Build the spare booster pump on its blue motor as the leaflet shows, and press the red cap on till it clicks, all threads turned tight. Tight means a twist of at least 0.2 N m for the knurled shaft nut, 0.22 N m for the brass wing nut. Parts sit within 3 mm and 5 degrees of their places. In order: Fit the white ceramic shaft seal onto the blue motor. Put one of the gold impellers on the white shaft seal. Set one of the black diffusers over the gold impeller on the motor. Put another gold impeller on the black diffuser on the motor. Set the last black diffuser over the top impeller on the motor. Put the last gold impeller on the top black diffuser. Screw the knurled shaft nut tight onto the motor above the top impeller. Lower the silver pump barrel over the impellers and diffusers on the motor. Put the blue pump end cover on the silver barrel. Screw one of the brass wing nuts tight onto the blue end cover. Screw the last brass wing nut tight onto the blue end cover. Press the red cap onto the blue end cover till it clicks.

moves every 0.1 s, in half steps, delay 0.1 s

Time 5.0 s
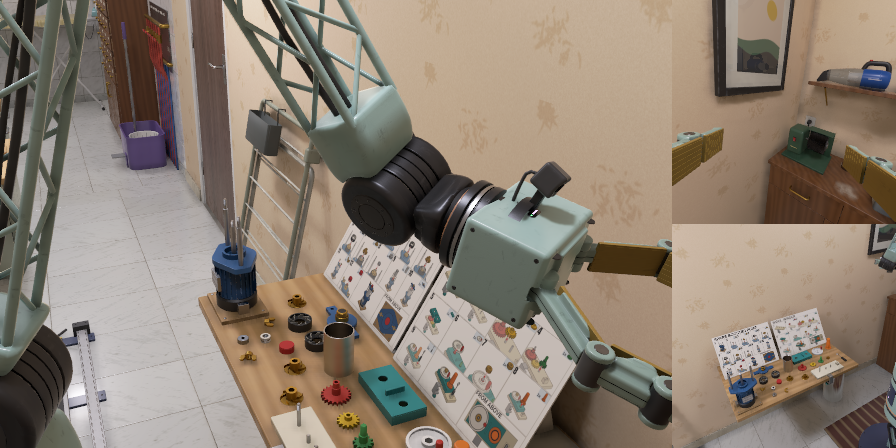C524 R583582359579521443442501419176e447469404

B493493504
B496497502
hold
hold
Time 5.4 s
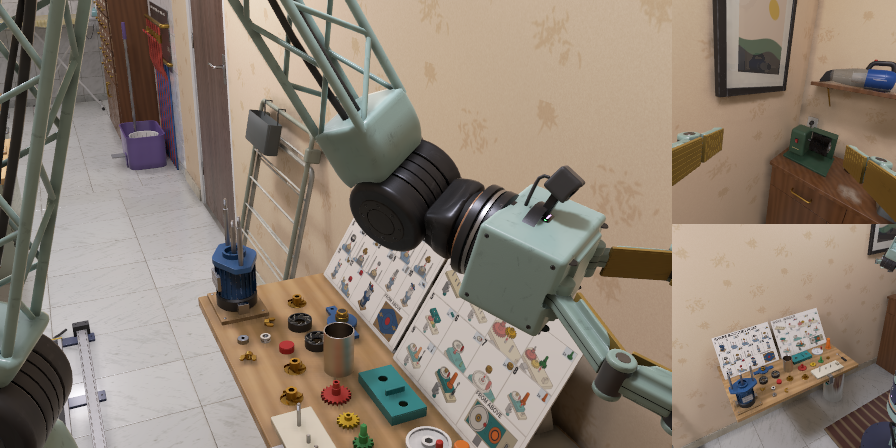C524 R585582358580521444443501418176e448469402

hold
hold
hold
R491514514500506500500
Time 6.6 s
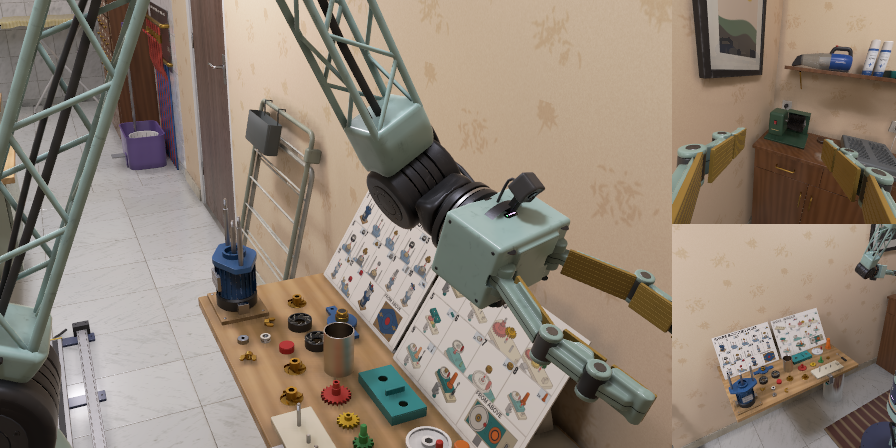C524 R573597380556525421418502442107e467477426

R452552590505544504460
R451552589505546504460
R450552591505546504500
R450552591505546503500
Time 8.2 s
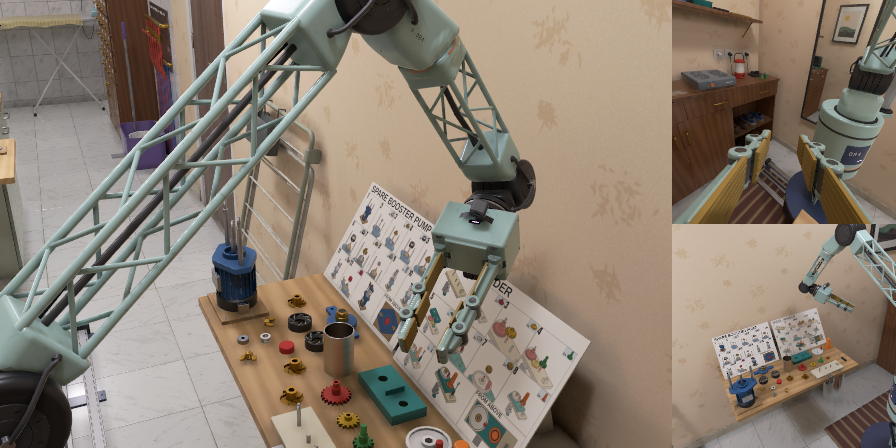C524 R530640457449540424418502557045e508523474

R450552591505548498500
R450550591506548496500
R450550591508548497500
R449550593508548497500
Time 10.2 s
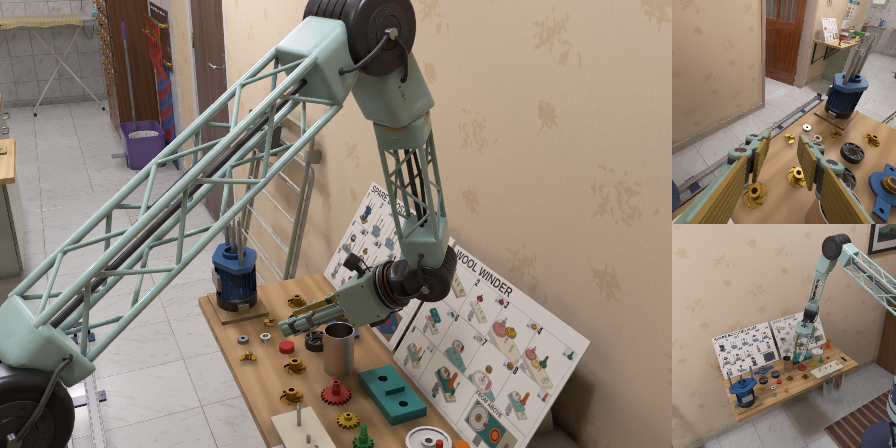C524 R478694556430556545555502583045e505536492

R455552589497544492500
R454552587496544494500
R458554579498540495500
R462552570499534493500
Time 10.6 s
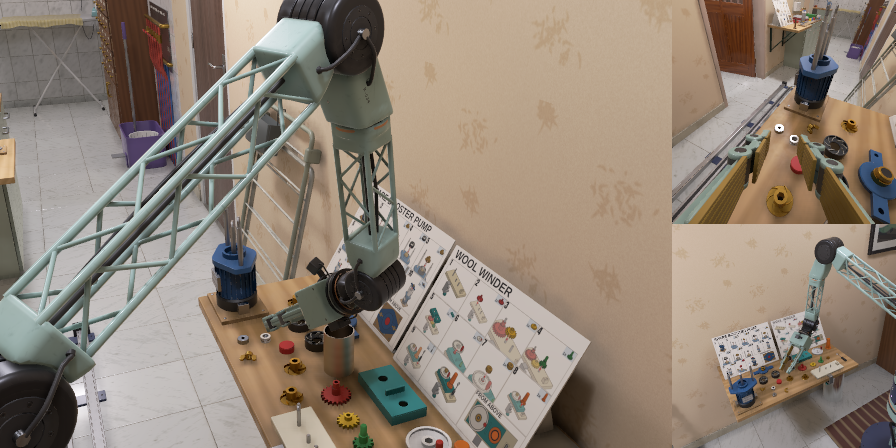C524 R467706577450560562579502561045e494540506

R471544555498524495500
R480534537500516496500
R491520518
R495506506
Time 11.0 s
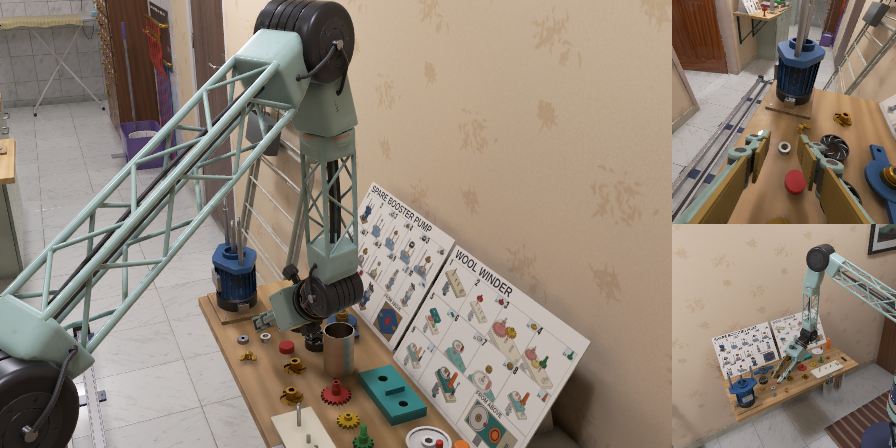C524 R463714586459562567585501552045e487545515

hold
R500502500500502500500
hold
R498512508
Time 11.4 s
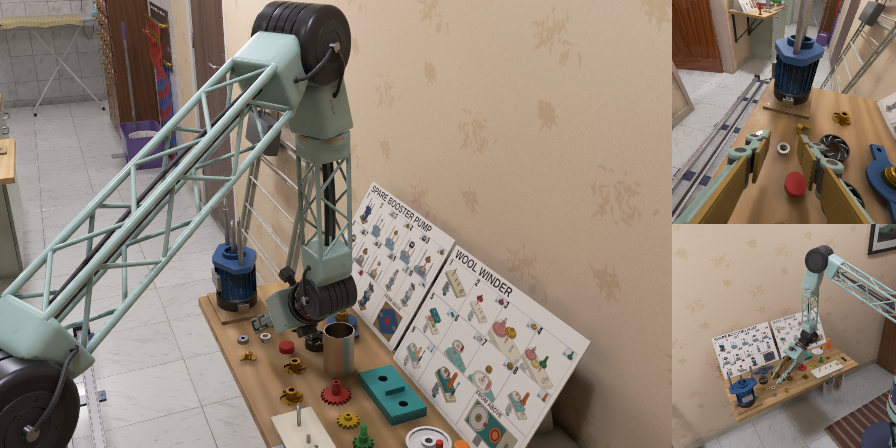C524 R463714586460561568586500551045e487545515

R493526519
R487538527
R485540526
R491532520
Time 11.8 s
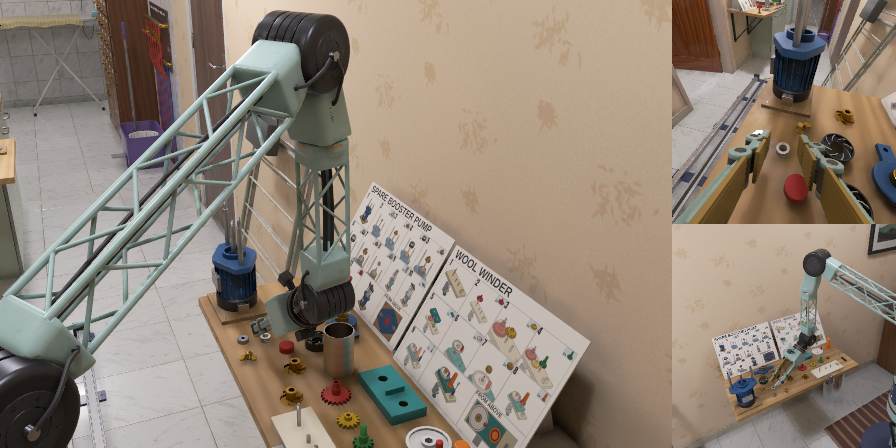C524 R461720590459561568586500551045e486552521

R495522511
R497508505
hold
hold
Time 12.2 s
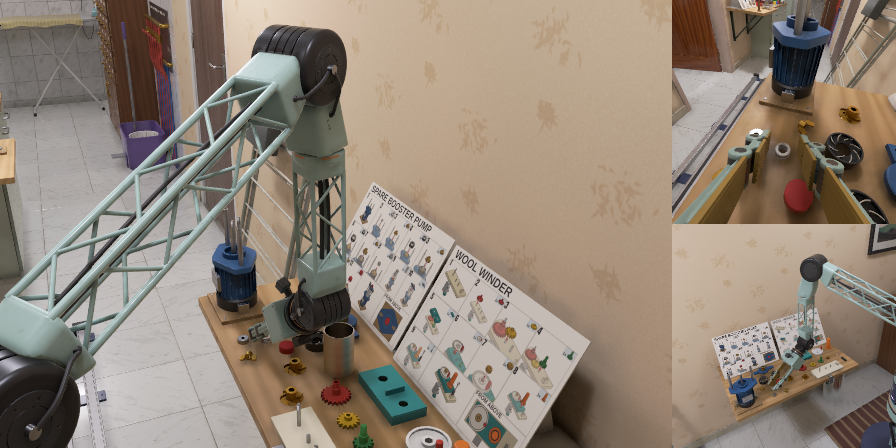C524 R460724593460561568586500551045e485555523

hold
hold
R500500500500500500473
hold
hold
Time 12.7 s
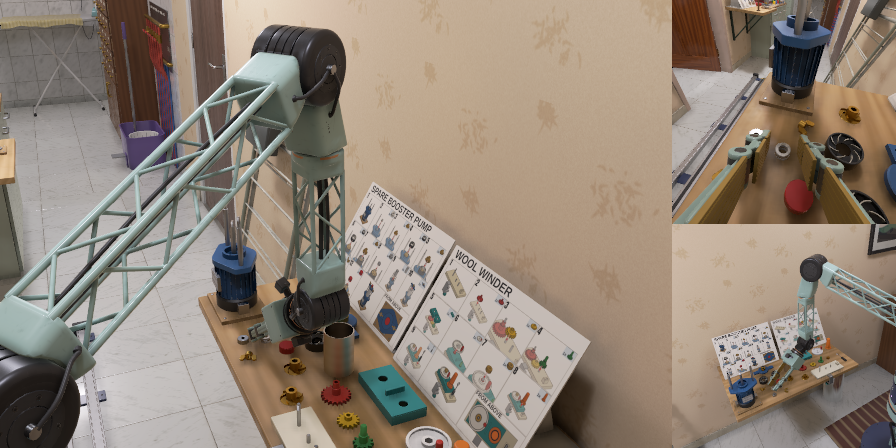C524 R459724593460561568586500551040e485555523

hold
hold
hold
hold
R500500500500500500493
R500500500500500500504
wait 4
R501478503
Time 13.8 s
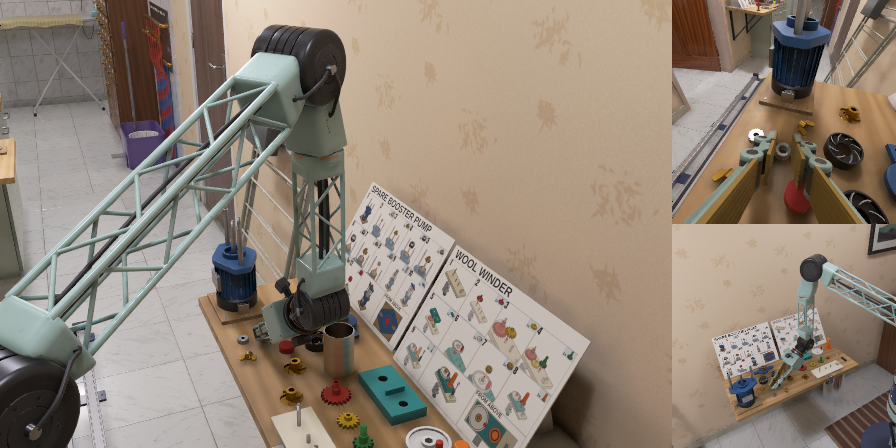C524 R459724593460561568586500551024e485555523

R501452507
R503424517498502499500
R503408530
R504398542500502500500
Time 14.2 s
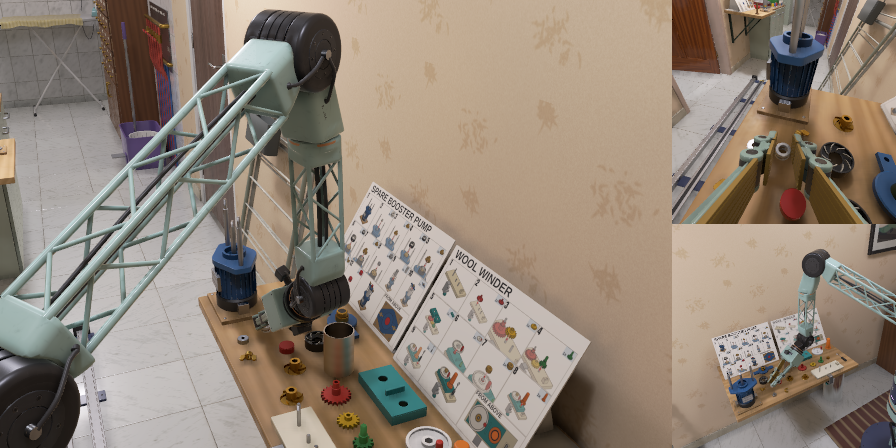C524 R460712595461562568587500550024e480542518

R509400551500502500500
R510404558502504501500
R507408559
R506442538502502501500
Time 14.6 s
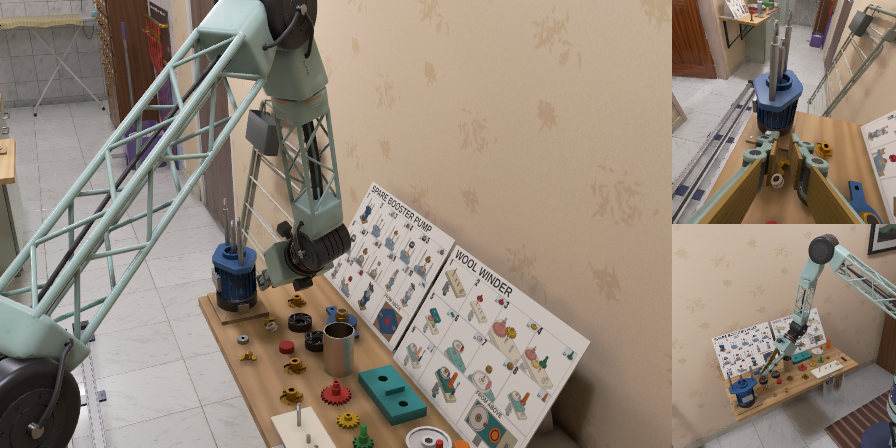C524 R462688608462562569588500548018e471527511

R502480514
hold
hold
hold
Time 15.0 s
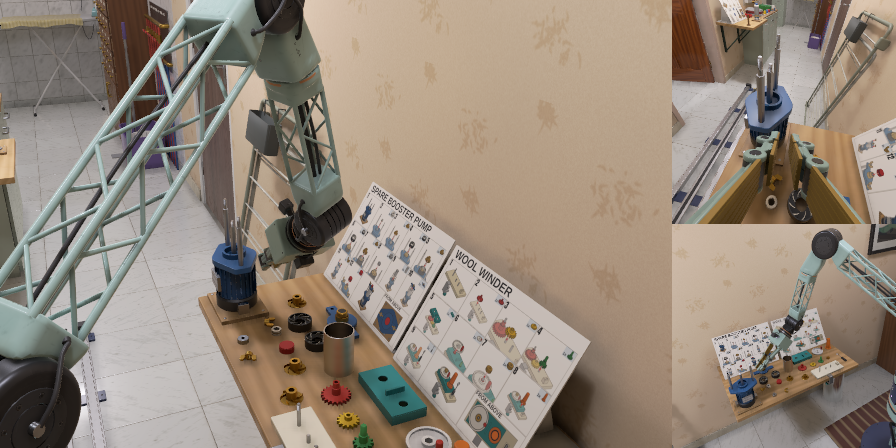C524 R462686610462562569588500548018e470525511

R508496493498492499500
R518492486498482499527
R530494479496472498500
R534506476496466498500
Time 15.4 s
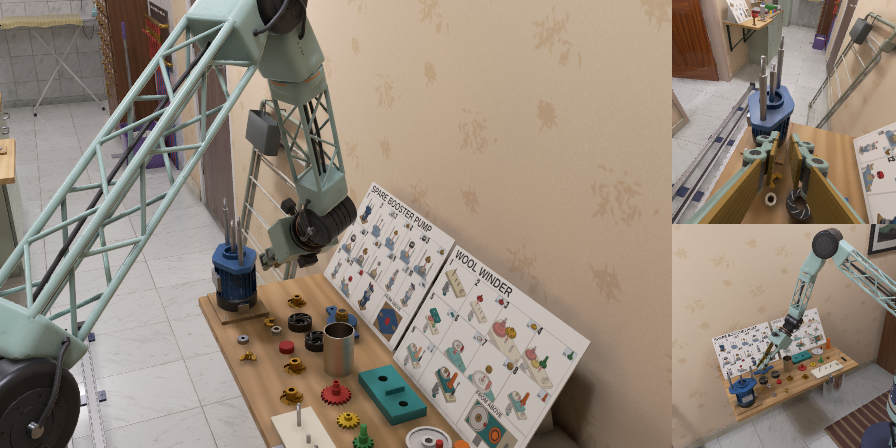C524 R464685608457563565584500555023e474526508

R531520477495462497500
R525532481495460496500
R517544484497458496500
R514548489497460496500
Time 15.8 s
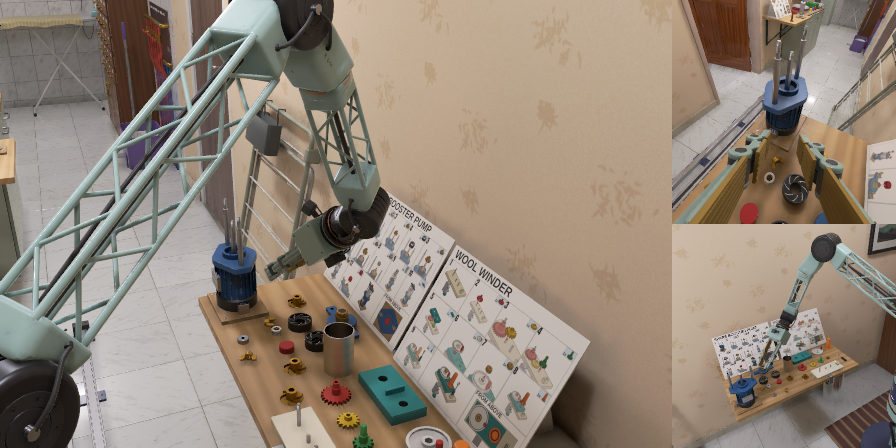C524 R470691603441566547562500579045e483536511

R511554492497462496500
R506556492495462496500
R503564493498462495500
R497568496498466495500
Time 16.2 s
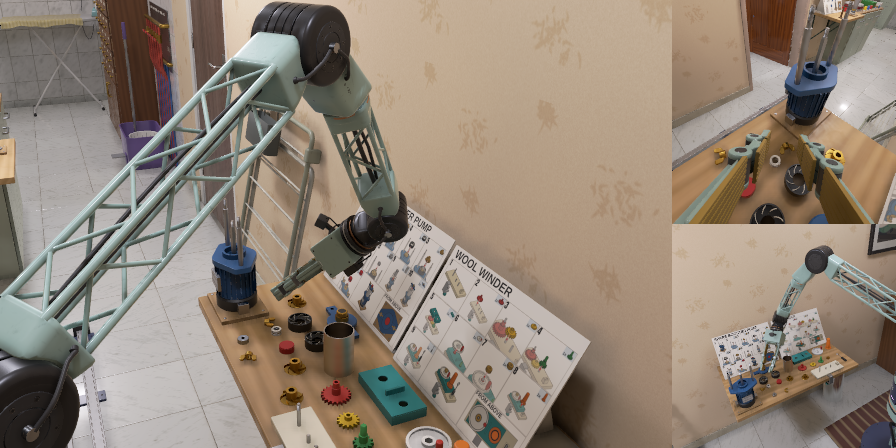C524 R472701601433569529540500592045e488551519

R492560498500476496500
R490546502499486497500
R493522501
hold
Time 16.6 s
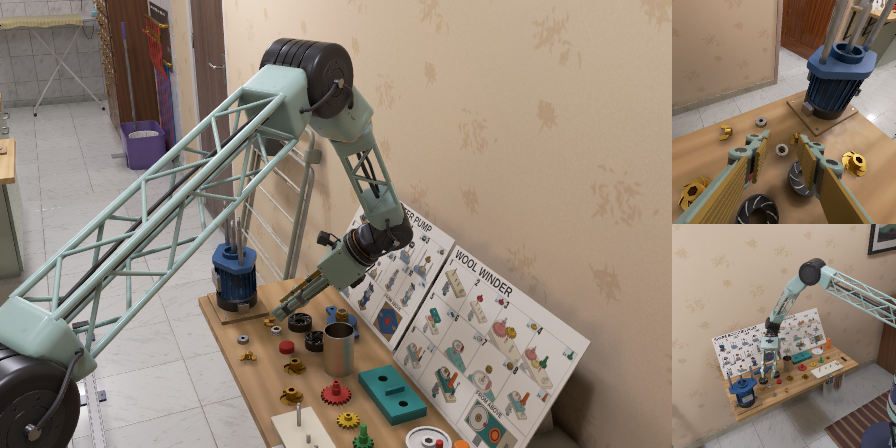C524 R471712600431570517524501597045e488562525

hold
hold
R492518503
R484532506503500499500
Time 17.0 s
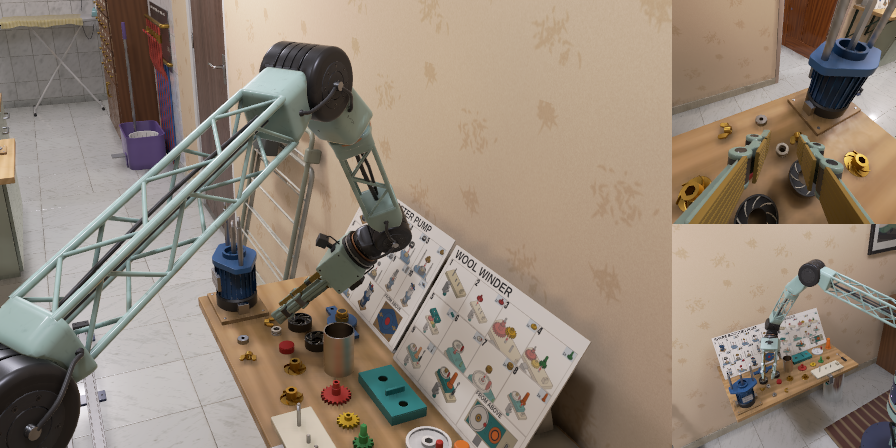C524 R470714601431570517525500597045e488562525

R479544508
R480542506
R485534504
R490520502
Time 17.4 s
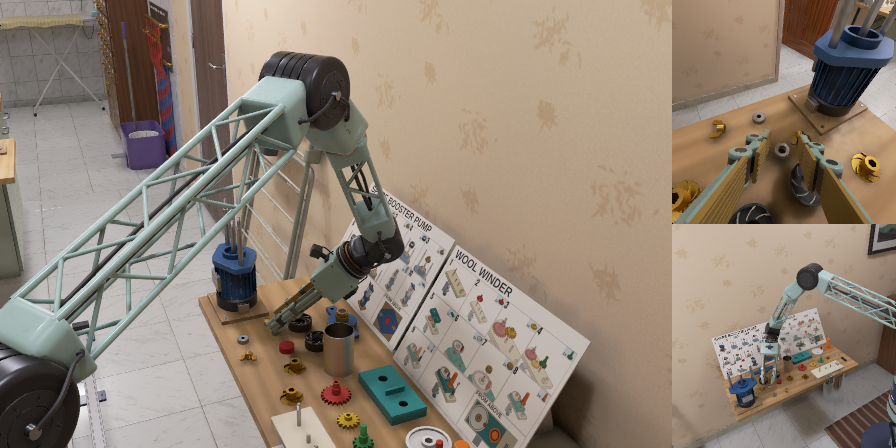C524 R466723602431570518524500597045e487568528

hold
hold
hold
R500500500500502500474
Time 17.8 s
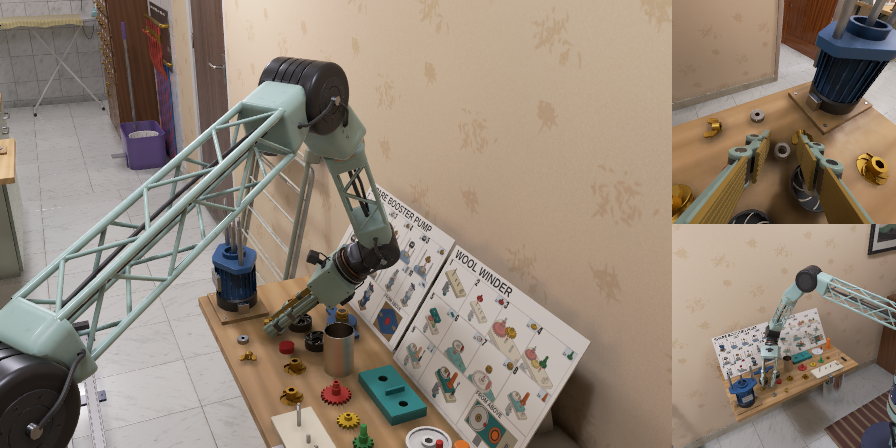C524 R466723602431570518525499597045e487568529

hold
hold
hold
hold
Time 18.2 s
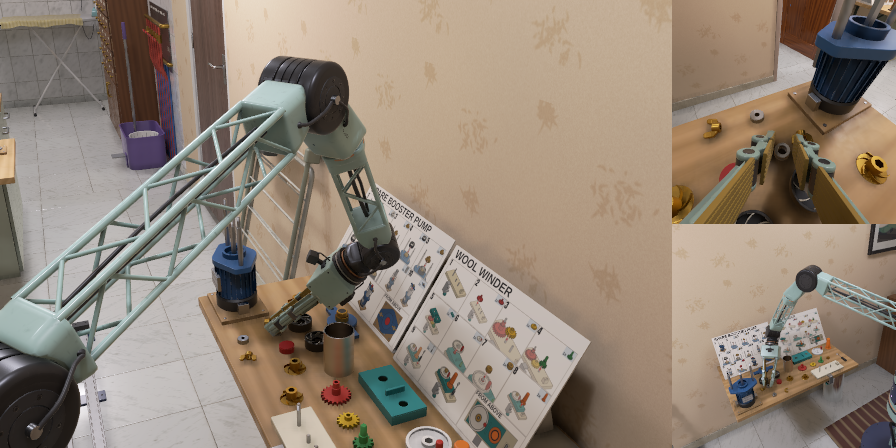C524 R466723602431570519525499597024e487568528

hold
R500500500498500499493
R500500500498500499504
hold
hold
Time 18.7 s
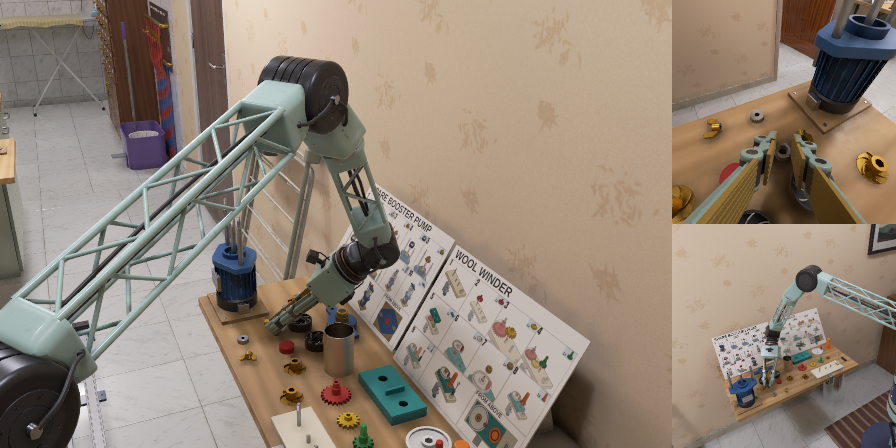C524 R466723602431571518525500597024e486568529

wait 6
R500480504503502499500
R500456513503506499500
R500426527501512498500
R498412541502518496500
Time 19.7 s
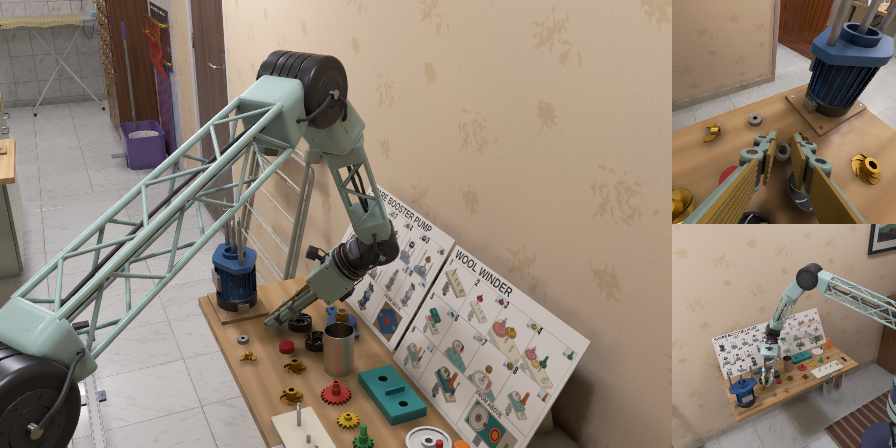C524 R466717604433571522529498596024e485560526

R494402550504522497500
R494402555505526498500
R497404558504528500500
R497404558504528500500
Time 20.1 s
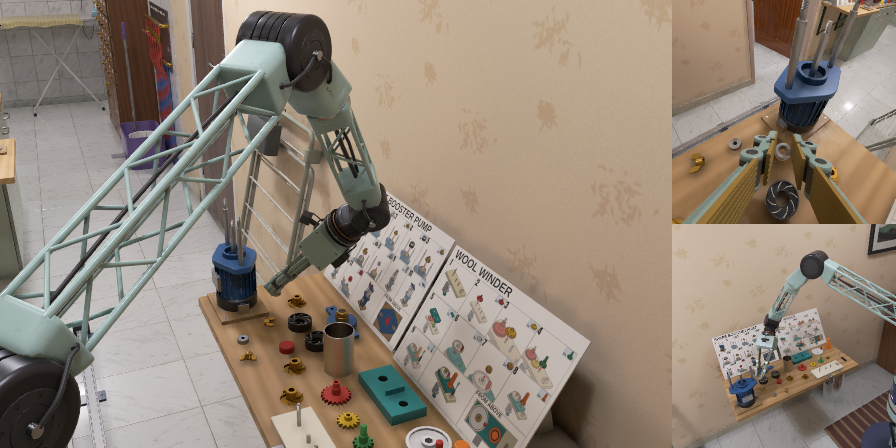C524 R465694616440572536547496588024e477543521

R497404558504528500500
R495406557504530500500
R490406557502532501500
R485406555502532501500
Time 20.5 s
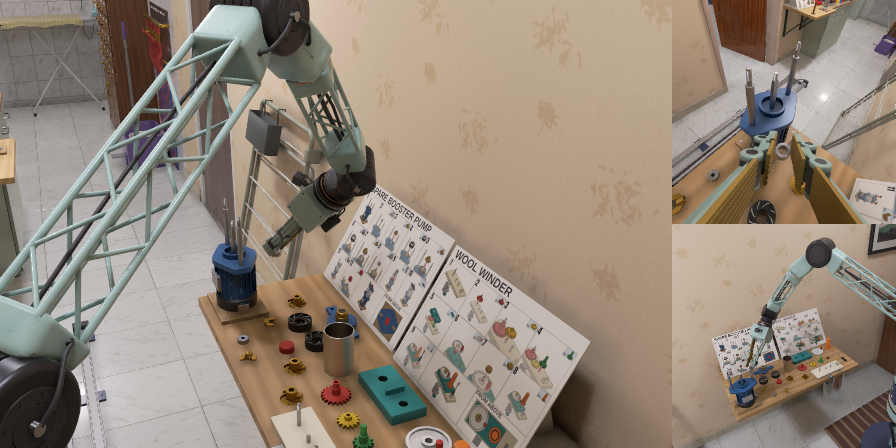C524 R464676627448571547563495578024e467529515

R472408549502534501500
R458414542502536501500
R438436523501536503500
R421462502498534504500
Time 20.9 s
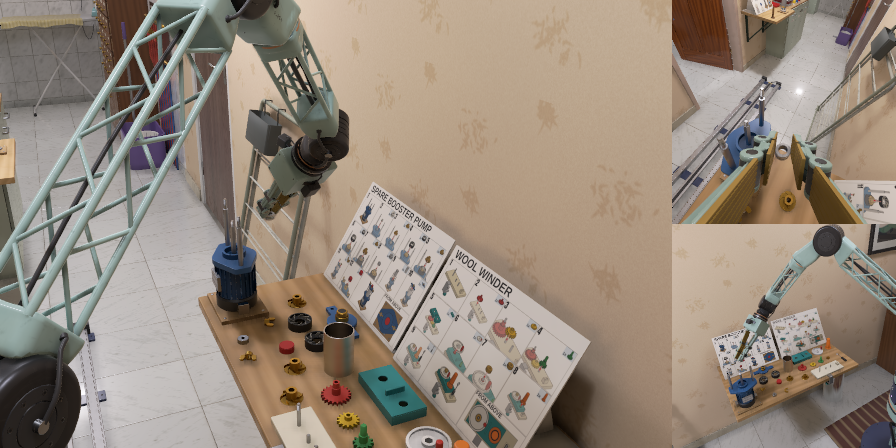C524 R457657637460570559580496559024e453515509

R409492486498530504500
R411514477498524504500
R436530481497516501500
R468532489497506501500
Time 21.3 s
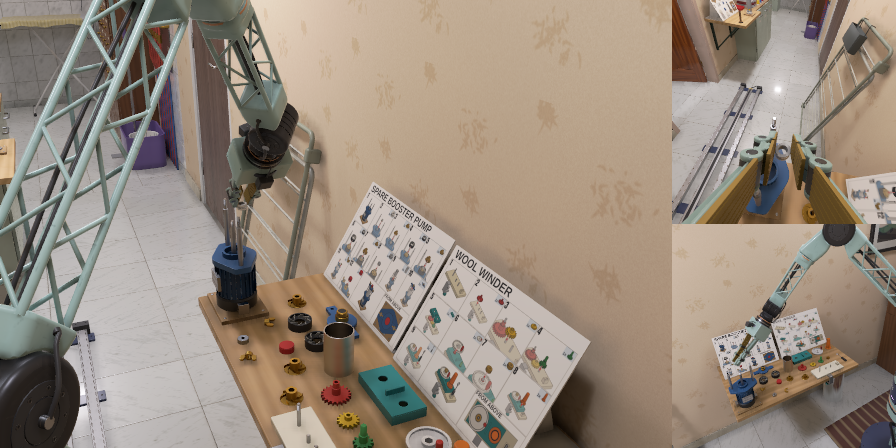C524 R438658634473570566592498540024e439507507

R488520497
hold
R500500500499500502500
hold
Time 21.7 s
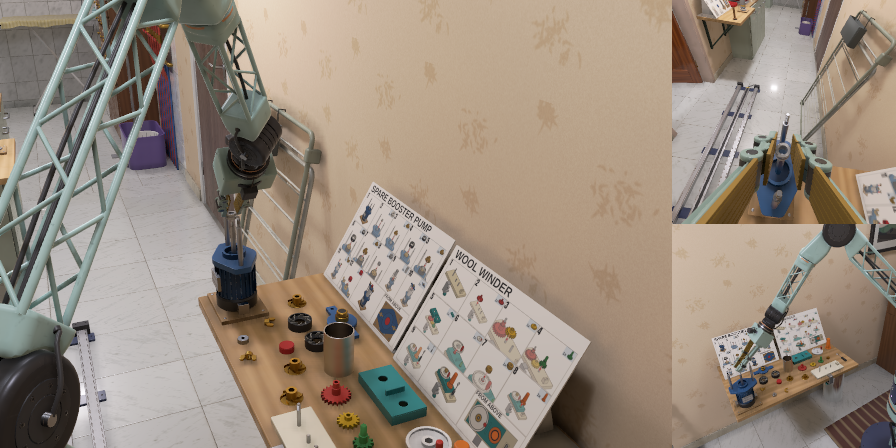C524 R436660633472570565592499540024e438508508

hold
R502512501
R502524501
R502528501
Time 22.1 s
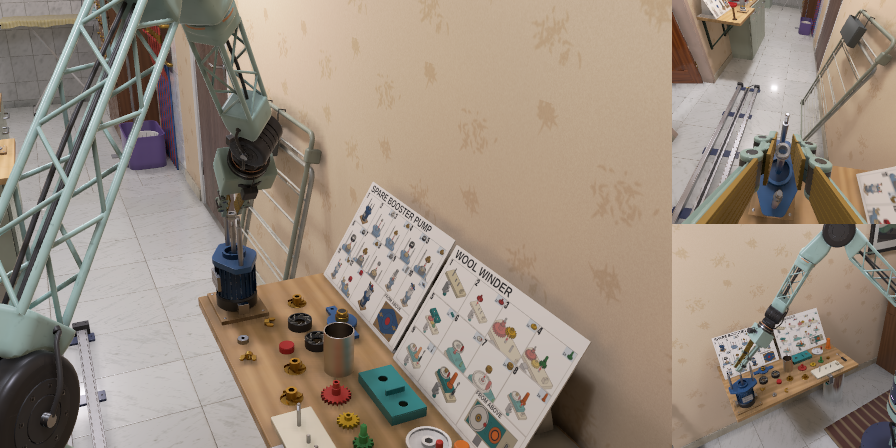C524 R437662633472570565592499540024e439510509

R500522500
R500520500
R500524500
R500532500
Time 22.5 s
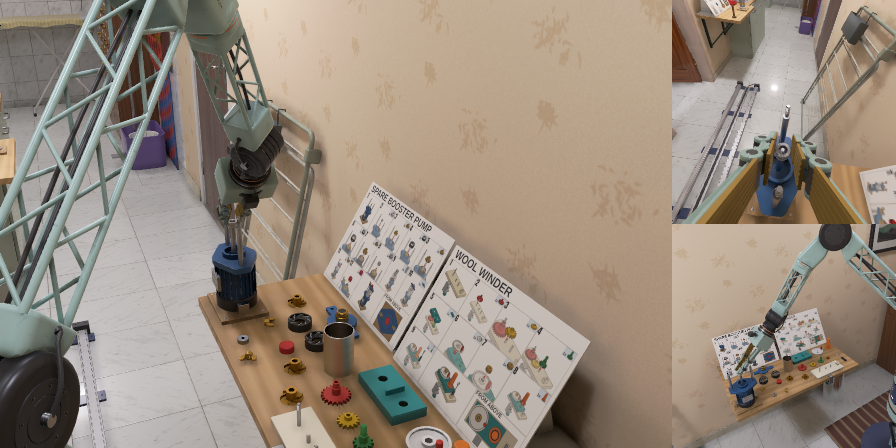C524 R437667634472570565592500540024e440513512

R500540500
R499544502
R500544500
R500542500
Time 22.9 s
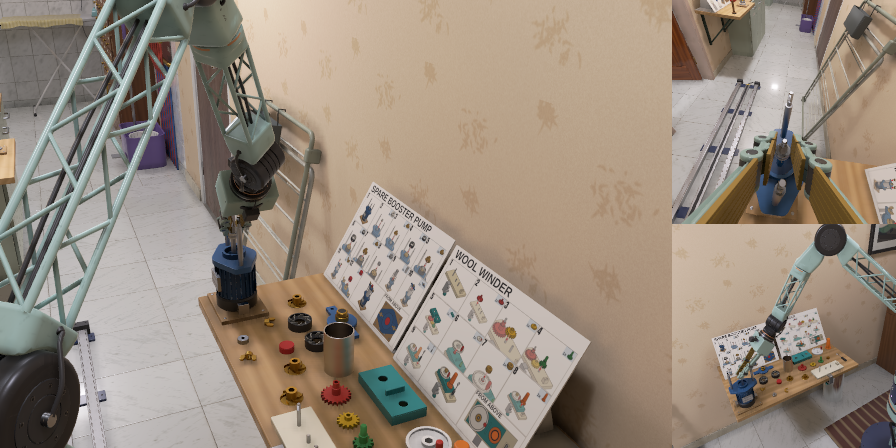C524 R437675634472570565592500540024e441518517

R502540501503502499500
R500528500
R500520500
hold
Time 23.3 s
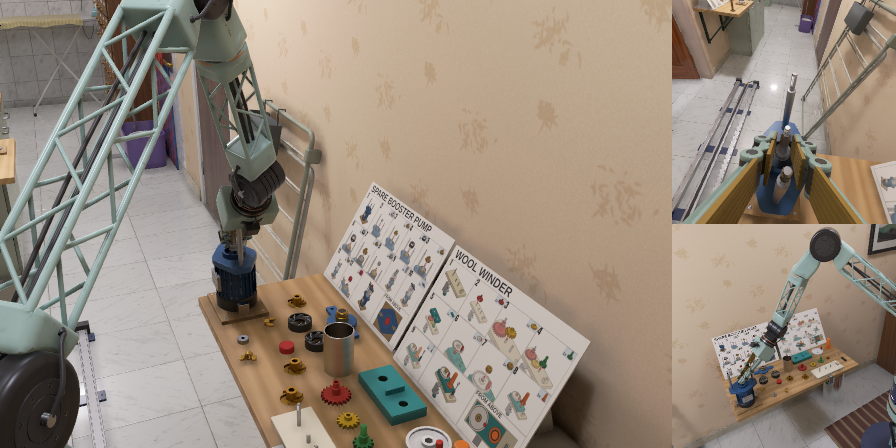C524 R437683634472569566592500540024e443523520

R500504500
hold
R500500500498500499500
hold
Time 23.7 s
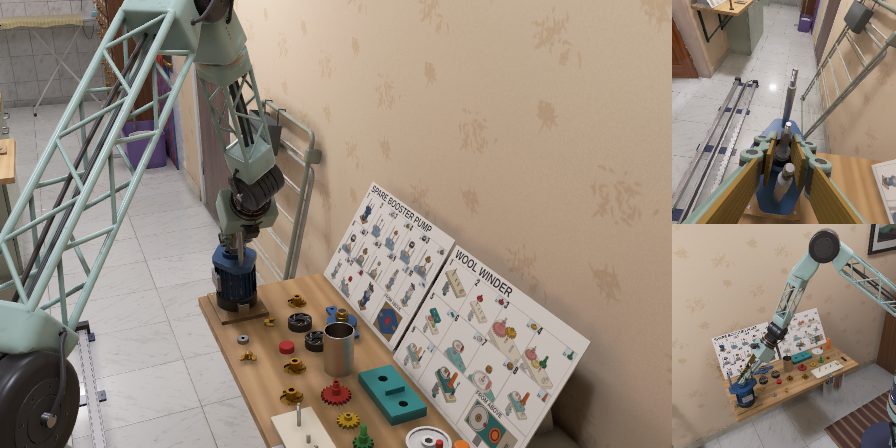C524 R437684634473570566592499539024e442523521

hold
R500498500500500500521
hold
hold
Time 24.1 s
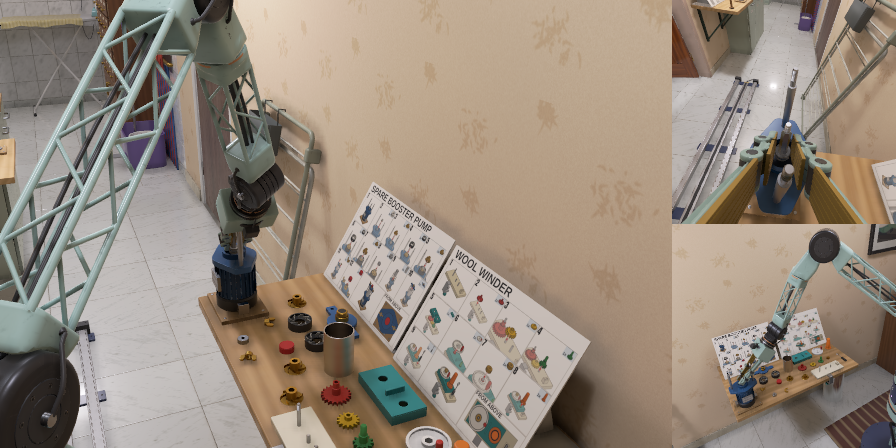C524 R437684634473570566592499539028e442523520

hold
hold
hold
R509492480
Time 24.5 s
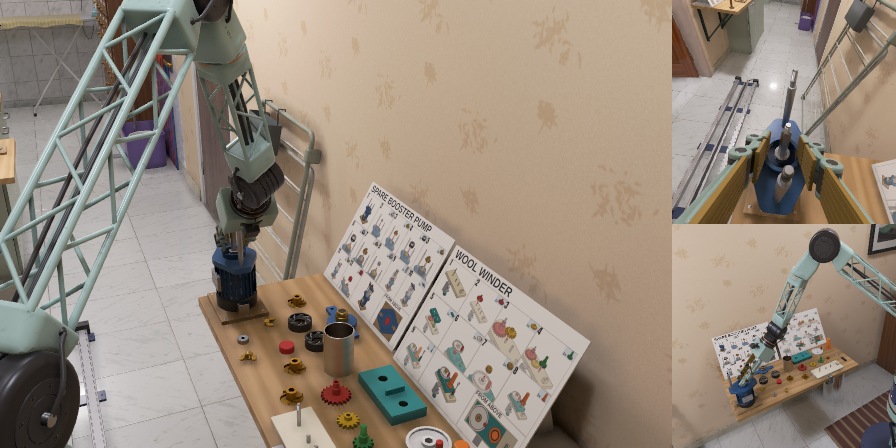C524 R437683634473570566592499539045e442523520

R521484457
R533474431
R543476419
R554484415499498502500
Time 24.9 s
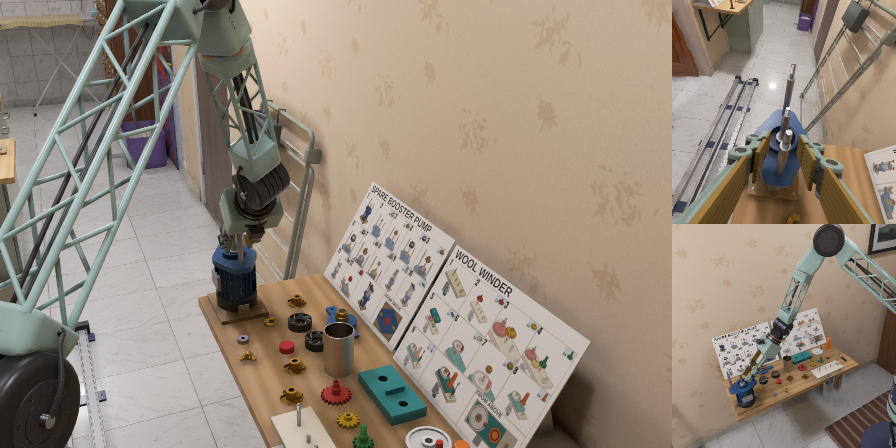C524 R443679621473570566592498539045e446515513

R561504427499496502500
R559536464
R555564502499494502500
R554582530499494502500
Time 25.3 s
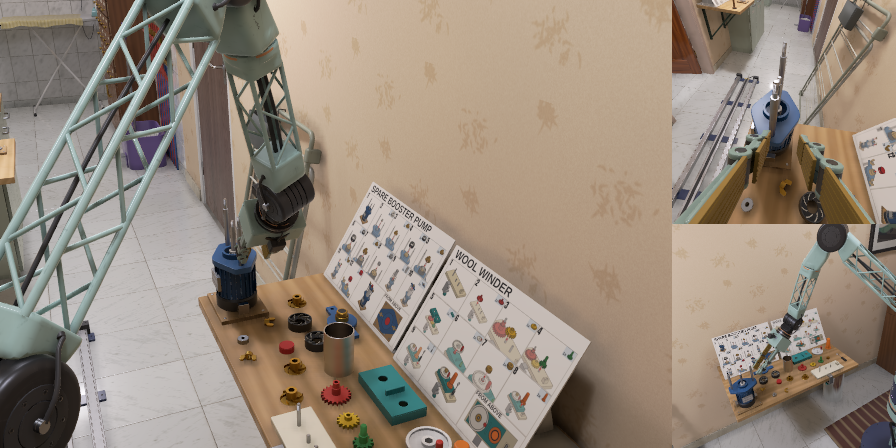C524 R457687613471570565591499542045e458519511

R559584544499496502500
R564574551500494500500
R573564555503494499500
R575556556503494499500
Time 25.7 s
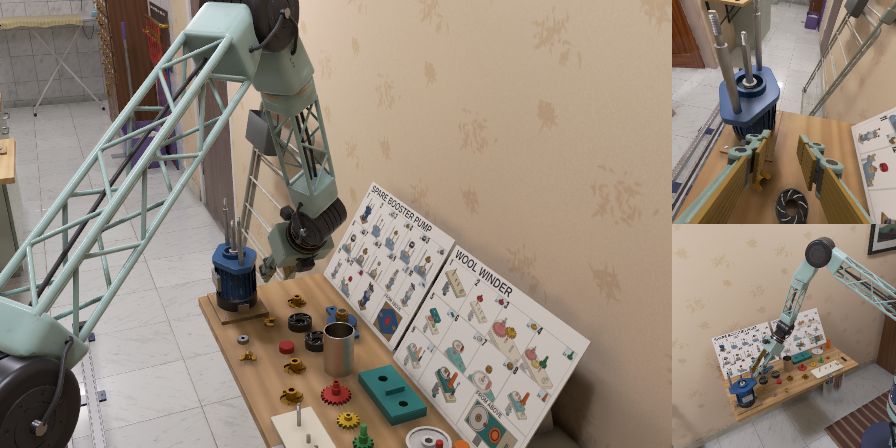C524 R469701623467570564589500546045e471538520

R566552556503496499500
R543546545503498499500
R517536530
R504518515
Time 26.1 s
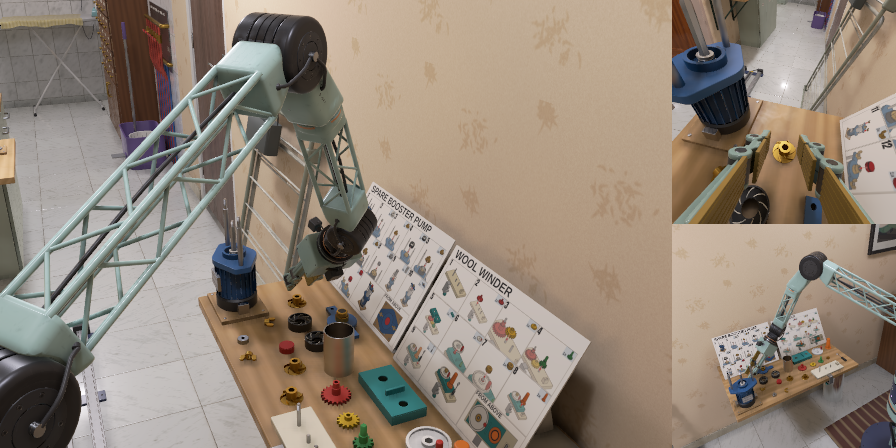C524 R478712632463569562587501550045e478552525

hold
hold
hold
R494516508
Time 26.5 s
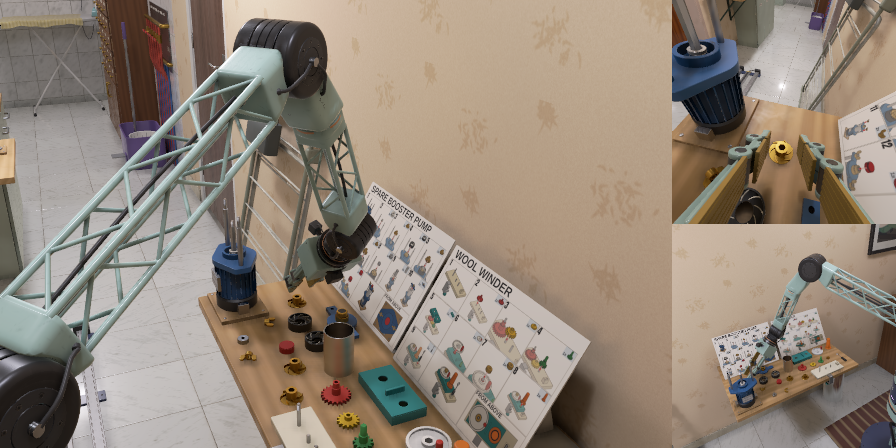C524 R479712632465569563587500549045e478552526

R490532517
R487544523
R488542521502500501500
R491532514
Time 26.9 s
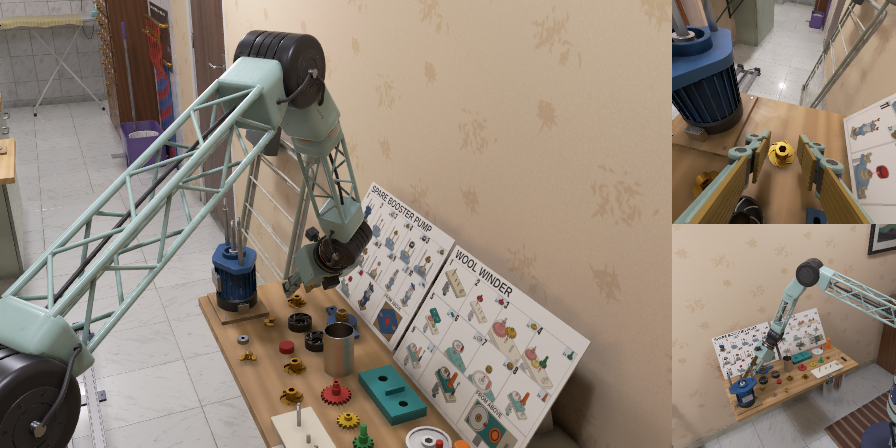C524 R476720637464569563587500549045e477560530

R497520507
R498506504
hold
R500502500
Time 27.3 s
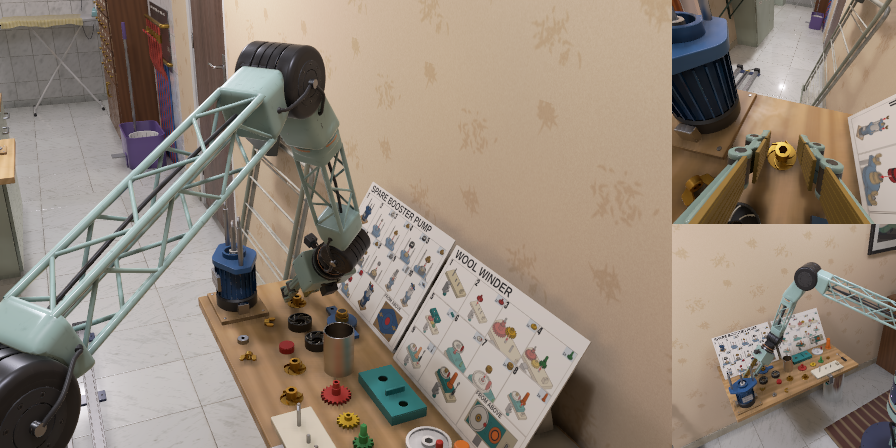C524 R475722638464568564587500549045e477562532

R501500498500500500473
hold
hold
hold
hold
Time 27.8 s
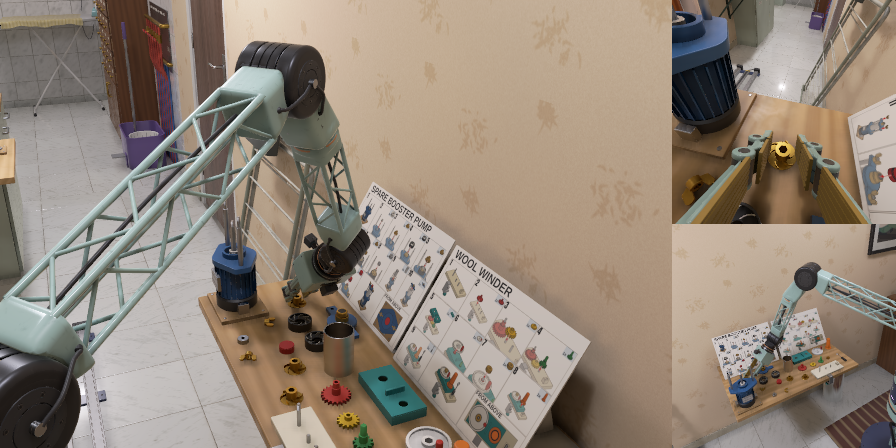C524 R475722637464568564587500549025e477562532

hold
hold
R500500500500500500492
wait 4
R500478500
R497454501
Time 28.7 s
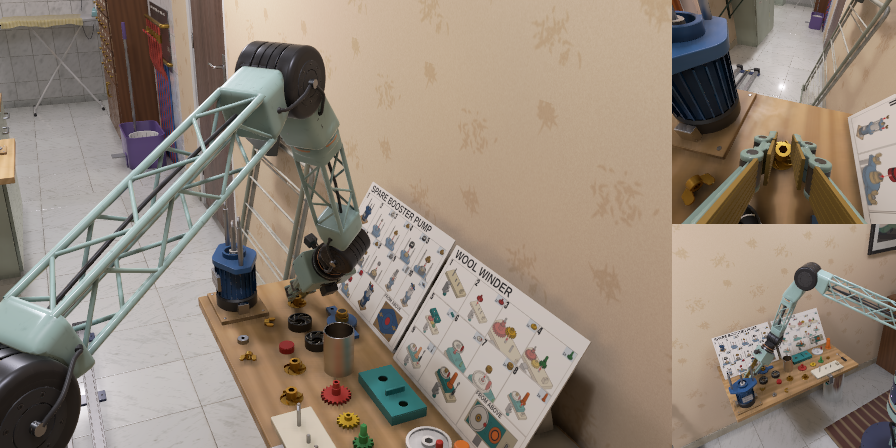C524 R475721637464568564587500549023e477561531

R494422499
R487406498498500499500
R479394497498502499500
R470394497
